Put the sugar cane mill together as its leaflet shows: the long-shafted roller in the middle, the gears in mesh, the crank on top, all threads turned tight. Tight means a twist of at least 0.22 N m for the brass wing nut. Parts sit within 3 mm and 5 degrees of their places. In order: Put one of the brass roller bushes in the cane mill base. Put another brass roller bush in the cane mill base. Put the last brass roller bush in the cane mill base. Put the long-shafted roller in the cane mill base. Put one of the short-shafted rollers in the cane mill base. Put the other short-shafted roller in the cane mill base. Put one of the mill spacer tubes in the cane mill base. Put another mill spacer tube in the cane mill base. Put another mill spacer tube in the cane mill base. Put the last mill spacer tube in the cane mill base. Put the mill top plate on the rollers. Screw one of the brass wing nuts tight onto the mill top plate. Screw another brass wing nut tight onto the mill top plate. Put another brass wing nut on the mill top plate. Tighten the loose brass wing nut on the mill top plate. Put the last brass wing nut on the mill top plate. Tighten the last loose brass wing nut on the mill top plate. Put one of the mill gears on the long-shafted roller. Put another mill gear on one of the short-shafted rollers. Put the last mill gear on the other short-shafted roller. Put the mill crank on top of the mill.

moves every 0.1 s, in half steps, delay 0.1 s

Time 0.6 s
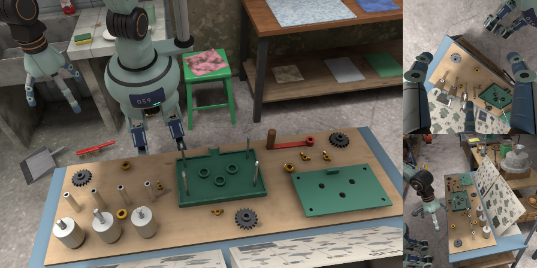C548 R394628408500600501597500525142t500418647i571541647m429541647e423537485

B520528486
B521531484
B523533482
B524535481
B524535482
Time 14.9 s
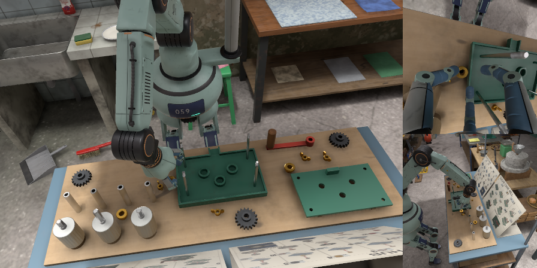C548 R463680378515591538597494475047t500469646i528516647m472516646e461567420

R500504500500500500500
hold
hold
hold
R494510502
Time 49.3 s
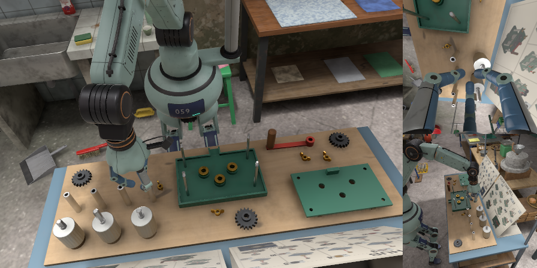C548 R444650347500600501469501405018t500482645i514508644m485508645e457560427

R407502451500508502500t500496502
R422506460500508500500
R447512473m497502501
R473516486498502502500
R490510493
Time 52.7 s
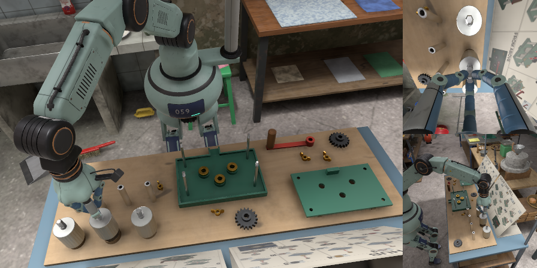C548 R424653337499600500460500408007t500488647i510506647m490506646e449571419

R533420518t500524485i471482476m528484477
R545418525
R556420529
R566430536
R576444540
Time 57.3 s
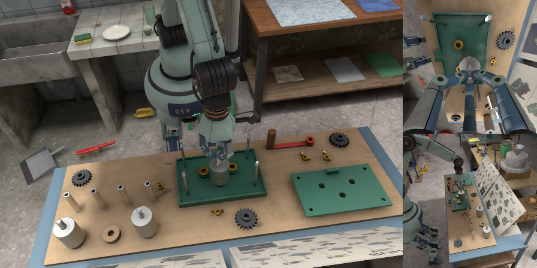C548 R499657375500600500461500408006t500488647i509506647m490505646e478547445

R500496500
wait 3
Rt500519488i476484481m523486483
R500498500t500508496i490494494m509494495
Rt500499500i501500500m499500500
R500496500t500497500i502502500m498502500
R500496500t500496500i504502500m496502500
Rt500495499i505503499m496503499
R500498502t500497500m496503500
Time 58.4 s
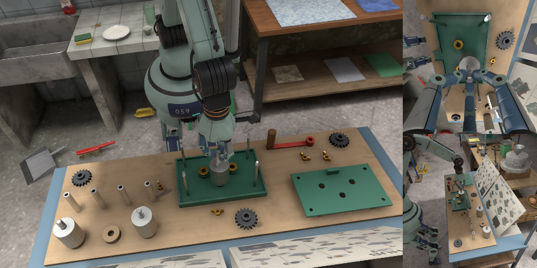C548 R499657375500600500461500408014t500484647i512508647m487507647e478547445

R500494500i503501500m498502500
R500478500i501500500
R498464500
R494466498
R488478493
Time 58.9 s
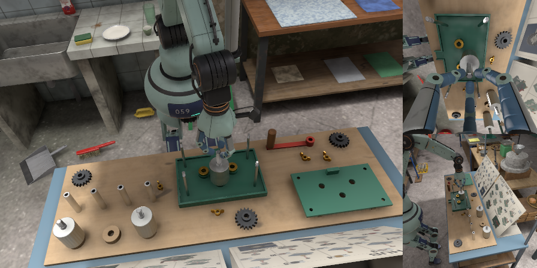C548 R499651375500600500461500408020t500482647i516509646m484509646e477545448

R475486481
R458492470
R432500454
R411506439500502500500t500498500i502501500m498501500
R402514430
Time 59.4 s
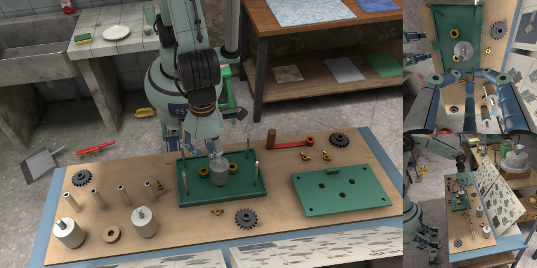C548 R487649367500600500461500408020t500482647i516509646m484509646e473548442

R398518426t500498500
R396520426498502502500
R398520428
R408524435
R421528443
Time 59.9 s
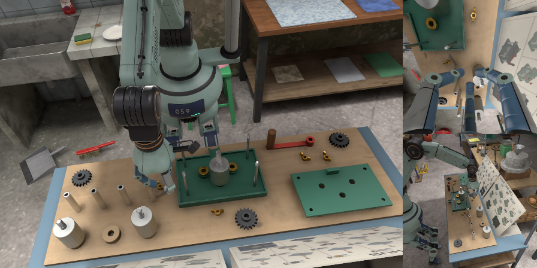C548 R459654347500600501459501409025t500480647i518510646m483510646e463560426

R442526461
R467520476498502500500
R486512491
hold
hold
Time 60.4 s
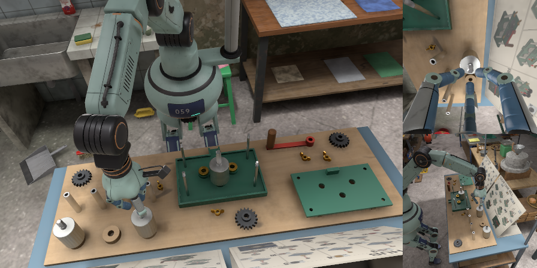C548 R448659340501600500459501409025t500480647i518510646m482510646e459566421

hold
hold
R500518498500496502500
R500536498500494502500
R502542498500496500500
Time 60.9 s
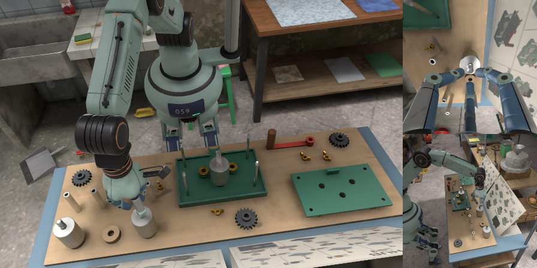C548 R448662340500600500461500408025t500480647i518510646m482510646e459568420

R500536498
R500520500
hold
hold
Rt500506500i496498500m504498500
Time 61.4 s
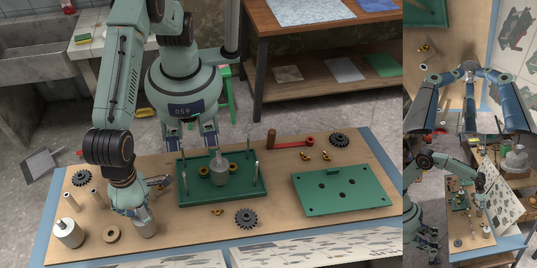C548 R448668339500600500461500408025t500480647i518510646m482510646e459569418

hold
Rt500506500i496498500m504498500
Rt500506500i496498500m504497500
Rt500506500i496498500m504497500
Rt500501500i496498500m504497500
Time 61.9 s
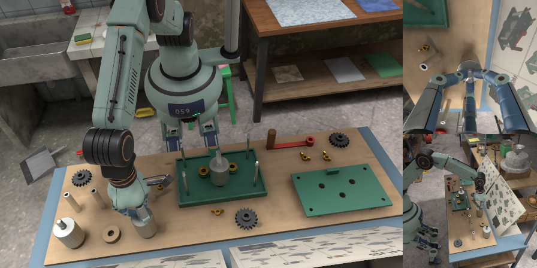C548 R448668340500600500461500408012t500488647i513507647m488507647e459569419

Ri496497500m501500500
Rt500507497i495497497m506497497
Rt500517492i484491490m517490490
Rt500524486i475486481m526485481
Rt500519489i480488486m521487485
Ri480488486
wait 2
R500482500
R500464500
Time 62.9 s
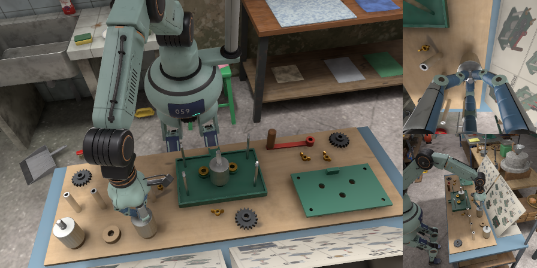C548 R448668340500600500461500408007t500490647i510506646m490507646e459569419

R506450508498494500500t500520488i477486483m523485483
R515440519500486500500t500522486i475485480m526484480
R524428529500478500500t500525484i473483477m528482477
R532424540500470500500
R539422548500464500500
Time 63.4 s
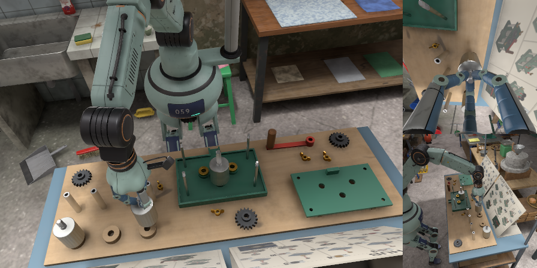C548 R452653344500600499474499404007t500490647i510506646m490506646e462559428

R545420553502460500500
R547426557502456500500
R547436559502454500500
R541452552502460500500
R536466544500466500500
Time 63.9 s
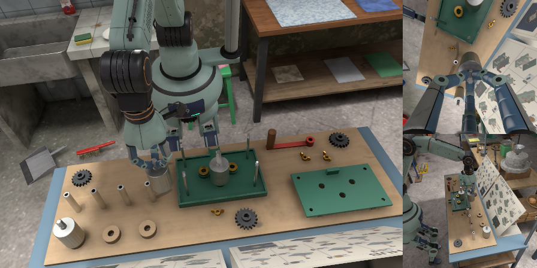C548 R464635359500600500513500401006t500490647i510506646m490506646e467547444

R524480531500476500500
R517486521502484500500
R513490515502488500500
R515492517500486498500
R523494527500480498500
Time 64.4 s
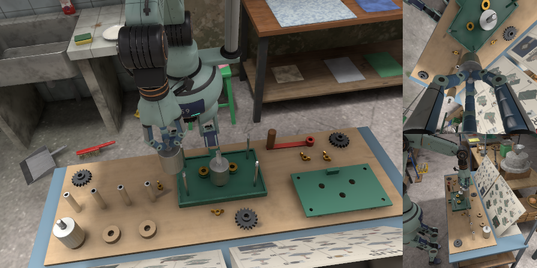C548 R470631366500600500532500405006t500490647i510506646m490506646e468543450

R532500540500470500500
R539520550500462500500
R543542553500460500500
R539566548500464500500
R532576538500470500500
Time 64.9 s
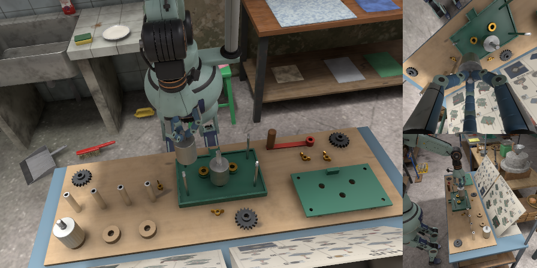C548 R480638377500600499560500420006t500490647i510506646m490506646e471540457

R524570527502478500500
R519558521502484500500
R511538517500488498500
R507524512498492498500
R504508506
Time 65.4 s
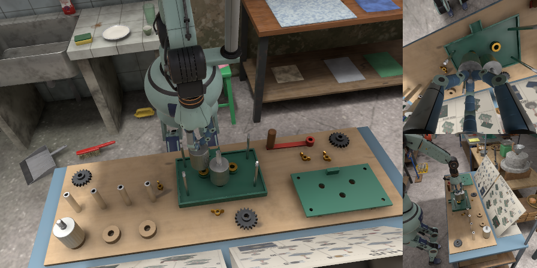C548 R485655384500600500573500432006t500490647i510506646m490506646e472542454

hold
hold
hold
hold
hold
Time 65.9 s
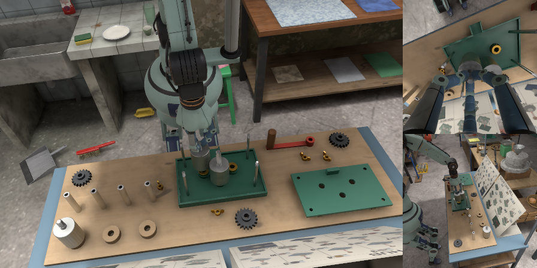C548 R485656384501600500573499432006t500490647i510506646m490506646e472542454

R500496500t500524485m527481476
hold
hold
hold
R502500498500498500500
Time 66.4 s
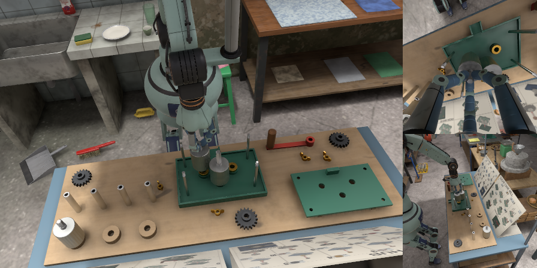C548 R485656384501600500573499432006t500490647i510506646m490506646e472542454

R504502496500496500500
R504504496
R504506498500498500500
R502506500
R500506500500498500500
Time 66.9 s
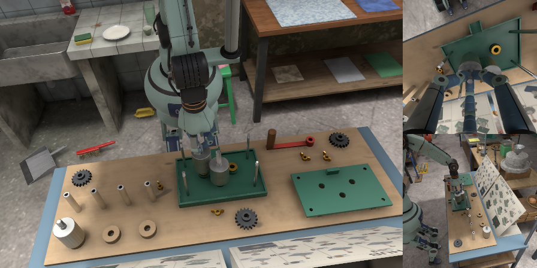C548 R486659383500600500575500434006t500490647i510506646m490506646e473543452

R500506500
R500506500
R500506500
R500506500
R500506500
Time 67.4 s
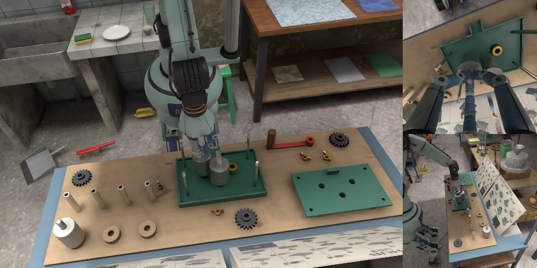C548 R486662383500600500575500434006t500490647i510506646m490506646e473544450

R500506502
R500506502
R500506500
hold
R500496500
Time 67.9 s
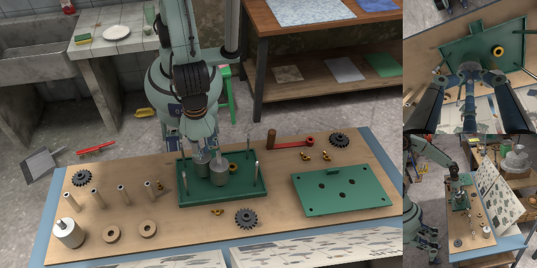C548 R487663383500600500575500434006t500490647i510506646m490506646e474544449

hold
R500496500
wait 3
R500500500t500517490i481488486m520486485
R500498500t500505498i494496497m506496497
Rt500499500i501501500m499501500
R500496500t500497500i503502500m497501500
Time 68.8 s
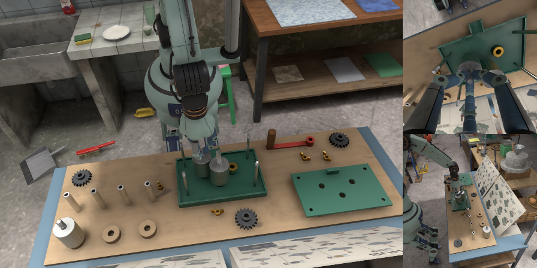C548 R487663383500600500575500434008t500489647i511506646m489506647e474544449

Rt500494499i504502499m496502499
R500496500t500493499i505502499m495502499
Rt500495499i504502500m497502500
R500496500t500498500i501501501m499501501
R498480500i500500501
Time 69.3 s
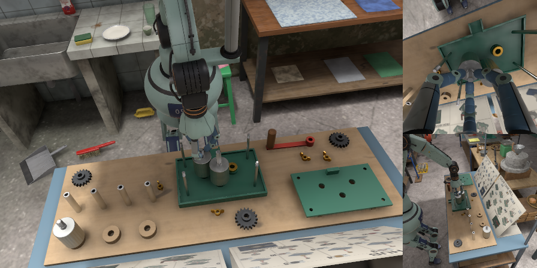C548 R487662383500600500575500434021t500481646i516509646m484509646e473544450

R498464500
R494468500
R490478495
R477484485500502500500
R461486476500504500500
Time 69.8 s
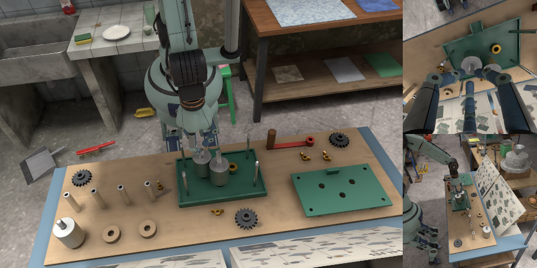C548 R485655382501600500575499434020t500482646i516509646m484509647e472542453

R436490462500504502500
R413494449500504502500t500498500i502501500m498501500
R399500442500506500500
R393504438500506500500
R389504436500508502500
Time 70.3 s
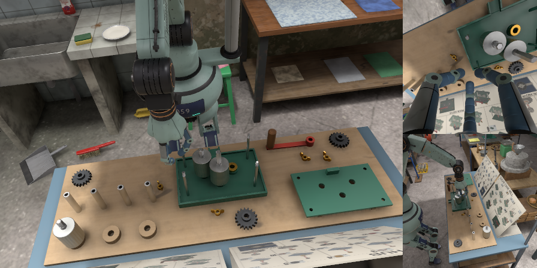C548 R463654370501600500572499431024t500480646i517510646m483510647e465547443

R391504436500508502500
R389504436500506502500
R389506436498506502500
R391506436498506502500
R391504436498506502500
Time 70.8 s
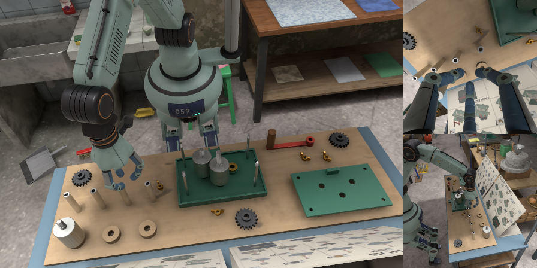C548 R433655353501600500567500426025t500480646i517510646m482510647e453560428

R391504436498506502500
R393506438500508502500
R401508442500506502500
R415510449498504502500
R442514465498504502500
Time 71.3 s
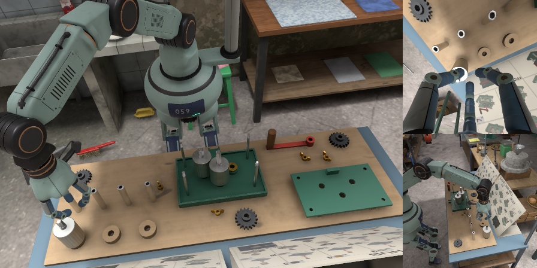C548 R405656337500600501563500422025t500480646i517510646m482510647e437583414

R469516480
R488510491
hold
hold
hold
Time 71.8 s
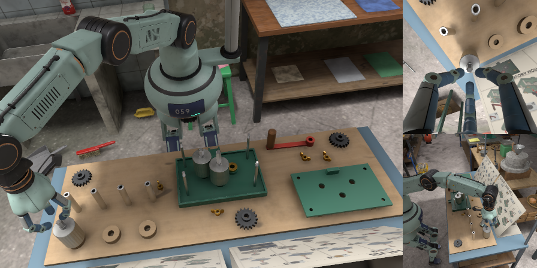C548 R398659333500600500562500421025t500480646i517510646m482510647e434590412

R500500498
hold
R500500500
hold
R500502500
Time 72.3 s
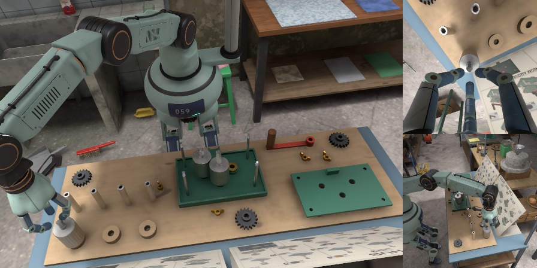C548 R398659333500600500562500421025t500480646i517510646m482510647e434590412

R500518502500504500500
R500536506500506500500
R500542504500504500500
R500536502500502500500
R500522500
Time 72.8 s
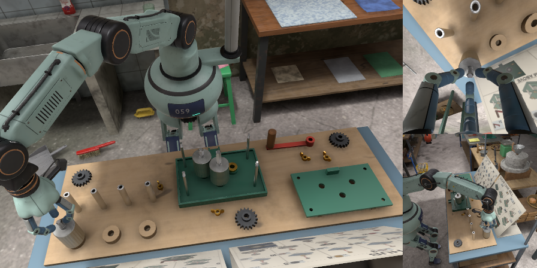C548 R398666334500600500560500420025t500480646i517510646m482510647e434590412

hold
hold
Rt500505500i496498500m505497500
hold
Ri496498500
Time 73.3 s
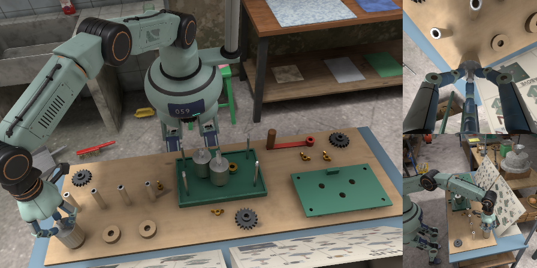C548 R398668334500600500559500420018t500483646i515509647m485508647e434590412

Rt500505500i496497500m505497500
Rt500505500i496497500m505497500
Ri496497500m505497500
Rt500499500i498499500m501499499
Rt500509495i488494493m512493492
Rt500518489i478488484m523487483
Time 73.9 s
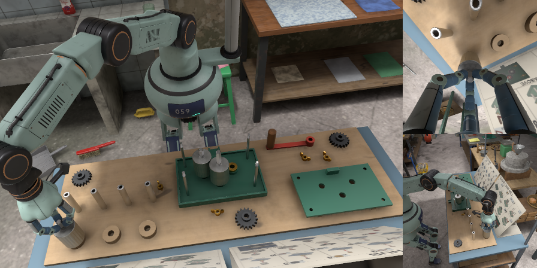C548 R398668334500600500559500420011t500486647i512507647m489506648e434590412

Rt500524485i471483476m530483475
Rt500521488i475485481m527485480
Rt500516491i480489486m521488485
Rm521488486
hold
Ri480488486
hold
hold
hold
R502496500
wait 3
R500480500
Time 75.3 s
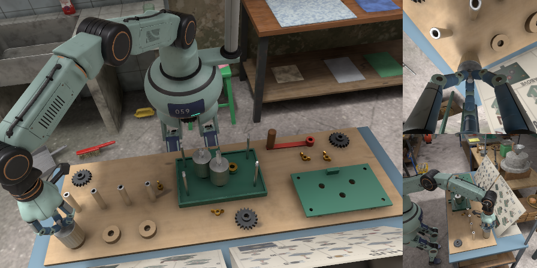C548 R398668334500600500559500420007t500489646i510506646m490506646e434590412

R502462502
R516452509t500517491i479487485m522487484
R535450520500498500500t500519489i476486482m525485481
R556450529t500521487i474485479m527484478
R572452536500496500500t500522486i472484478m528483477
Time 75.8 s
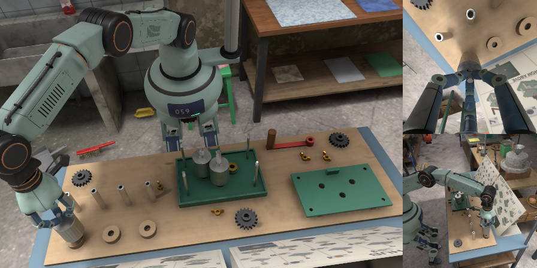C548 R403659336500600500560500420007t500489646i510506646m490505646e439579416

R584450541
R588448543502496498500
R590448545502496498500
R588450545500496500500
R590450545500496500500
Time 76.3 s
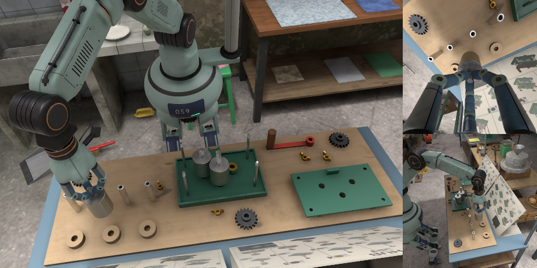C548 R426646347499600500563500422007t500489646i510506646m490505646e453559430

R590454545502496498500
R592458543502496498500
R592462543502494500500
R594464545
R593466547500496498500
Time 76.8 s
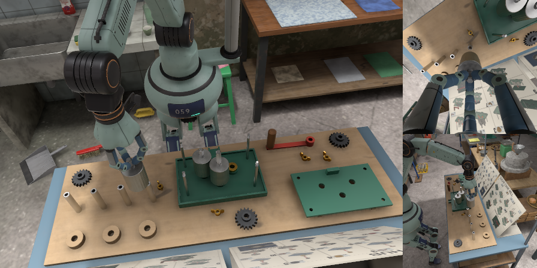C548 R451636359499600500566501425007t500489646i510506646m490505646e464547444

R593466547500494498500
R593468547
R596468545502496498500
R596468545502496498500
R596468545502496498500
